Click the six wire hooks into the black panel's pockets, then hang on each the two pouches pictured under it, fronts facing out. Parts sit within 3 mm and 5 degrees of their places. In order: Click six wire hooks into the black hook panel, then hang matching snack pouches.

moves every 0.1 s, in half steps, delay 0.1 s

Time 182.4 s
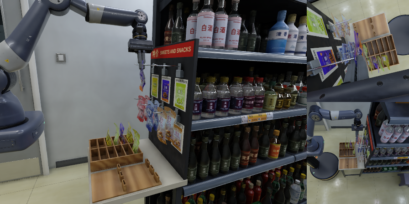C513 R490506442510596473407499464002e409443422

R482500495
hold
R493498495
hold
hold
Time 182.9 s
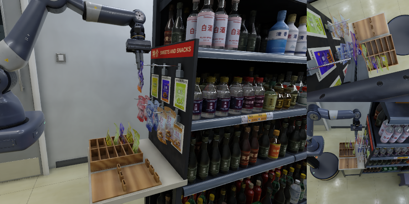C513 R488506442510596473407500463002e406441420

hold
R502498501
R503500502
R506502502
R509502501
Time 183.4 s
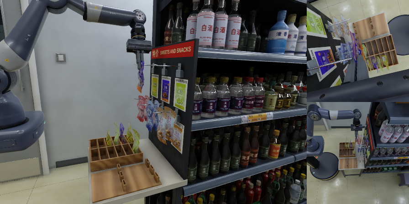C513 R488506442510596473407500463002e407442421

R509502501
R509502501
hold
R506502502
hold
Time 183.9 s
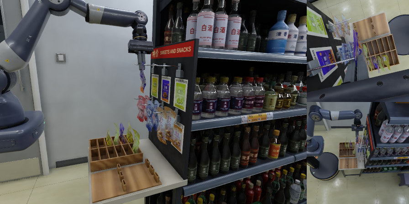C513 R490507443510596473407499464002e409443422

hold
hold
hold
hold
hold
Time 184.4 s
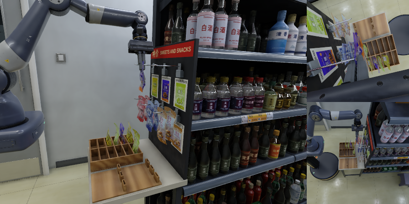C513 R490507442510596473407500464002e409443422

hold
hold
hold
hold
hold
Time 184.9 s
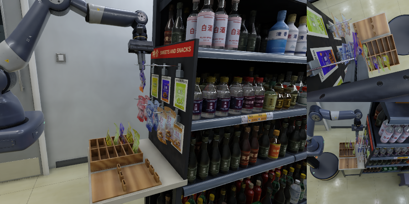C513 R490507442510596473407500464002e409443422

hold
hold
hold
hold
hold
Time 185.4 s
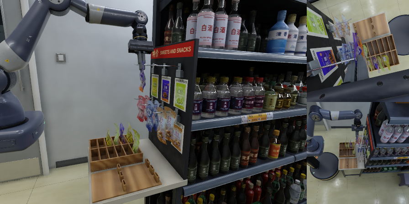C513 R490507442510596473407499464002e409443422

hold
hold
hold
hold
hold
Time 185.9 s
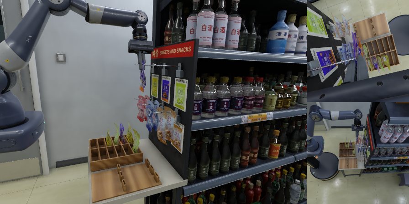C513 R490506442510596473407500464002e409443422

hold
hold
hold
hold
hold
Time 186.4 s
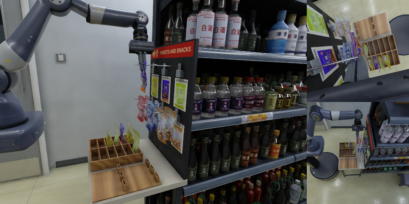C513 R491507443511596473407500463002e409444422

hold
hold
hold
hold
hold
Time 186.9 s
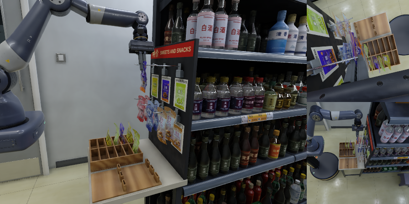C513 R491507443511596473407500463002e409443422

hold
hold
hold
hold
hold
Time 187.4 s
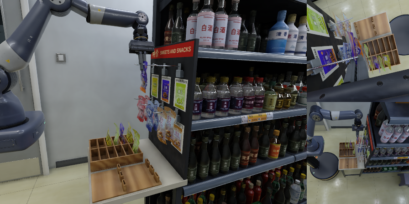C513 R491507443511596473407500463002e409444422

hold
hold
hold
hold
hold
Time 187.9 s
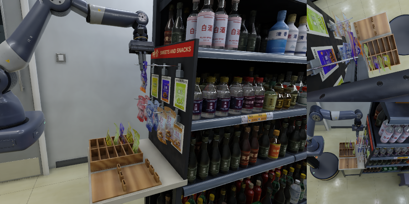C513 R491507443510596473407500463002e409444422

hold
hold
hold
hold
hold
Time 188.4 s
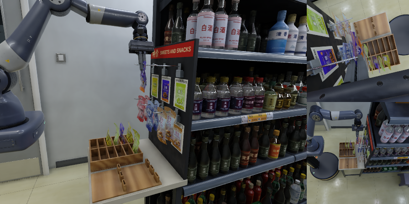C513 R491507443510596473407500463002e409443422

hold
hold
R515502503502500497500
R532504510504500491500
R544504514507500483500
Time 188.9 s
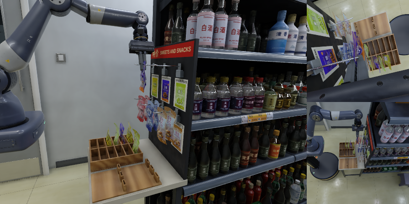C513 R493507444512596474407502463002e411445422

R549500517508498474500
R554500521511498471500
R551498518511500471500
R545498517510498475500
R532496513508498481500
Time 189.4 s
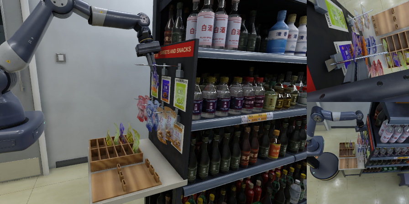C513 R506508449534592482410526464002e411445422

R519498508
hold
R500498500501500498500
hold
hold
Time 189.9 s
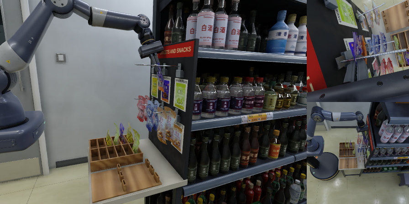C513 R510508450539591485412532465002e411445422

R498498499500500500512
hold
hold
hold
hold
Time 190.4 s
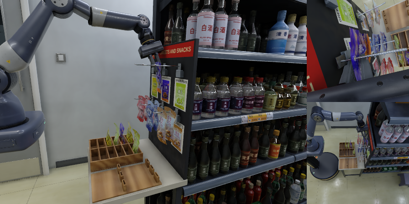C513 R510508450539591485412532465014e411445423

hold
hold
hold
hold
R498498499
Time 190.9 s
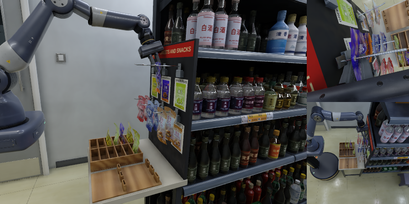C513 R510508450539591485412532465014e411445422

hold
hold
hold
hold
hold
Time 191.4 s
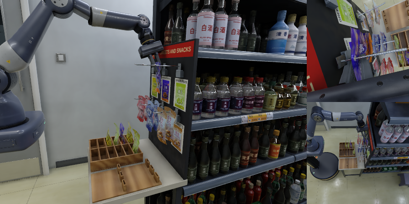C513 R510508450539591485412532465014e411445423

hold
hold
hold
hold
hold
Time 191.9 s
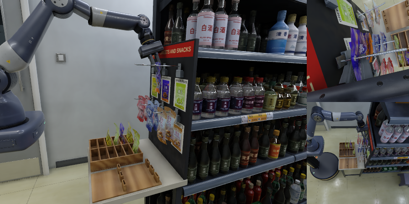C513 R510508450539591485412532465014e411445423

hold
hold
hold
hold
hold
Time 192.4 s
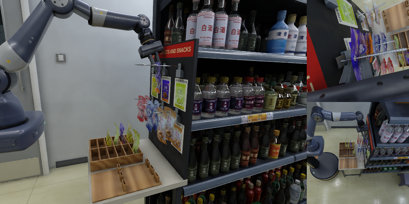C513 R510508450539591485412532465014e411445423

hold
hold
hold
hold
hold
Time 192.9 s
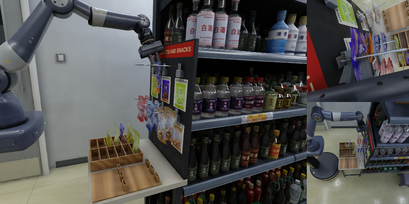C513 R510508450539591485412532465014e411445423

hold
hold
hold
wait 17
R497498498500500500505
R495498497
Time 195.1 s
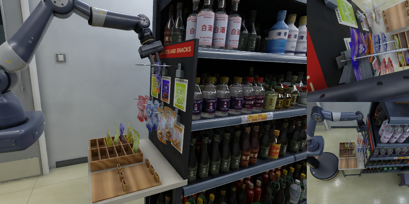C513 R510508450539591485412532465015e411445423

R493498495500500500505
R492490497
R493478503500500500503
R494464508
R494454508
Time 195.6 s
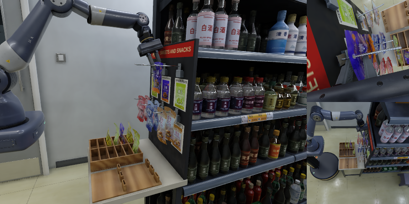C513 R509504451539591485412532465023e410444422

R494452508
R494460508
R497474505
hold
hold
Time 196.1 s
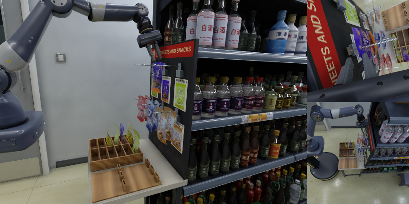C513 R508495453539591485412532465023e410444423

hold
R497498498
hold
hold
R498498496
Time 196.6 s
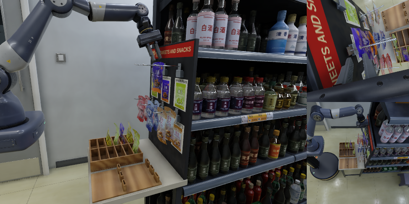C513 R508495453539591485412532465023e410444423

hold
hold
R472498488
R444498478499500502497
R421494469
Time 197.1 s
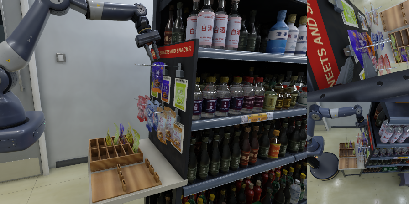C513 R504495451539591485412532465023e407443422

R410498464499500504500
R405500465
R404508470498500506500
R406526481
R416546495499500504500
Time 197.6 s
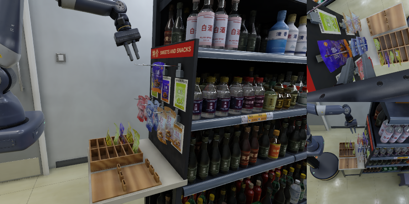C513 R477498442536592484411529464020e383429411

R433564512
R447578527
R453582533500500503500
R454582534499500504500
R454584534
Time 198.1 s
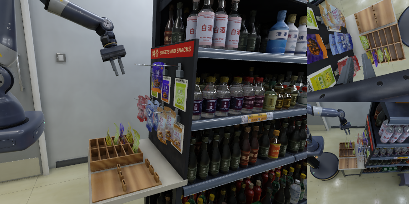C513 R461518449534593483411526464020e380429413

R454584534
R454582534
R455582532
R455586532499500502500
R455582532
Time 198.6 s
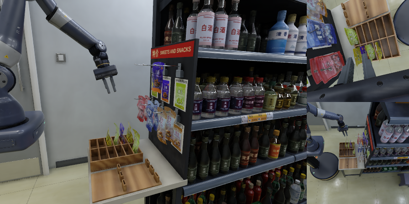C513 R449542458533593483410526464020e385432423

R454584534500500503500
R458584532502500501503
R469586527
R480584522500500503500
R490580518
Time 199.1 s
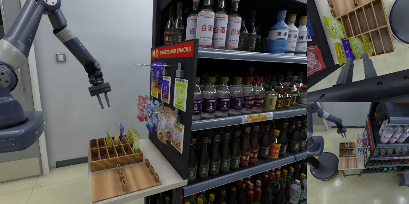C513 R439565467532593482410524464023e391441439

R499572512
R505556506
R506538502
R503518500
R501504498
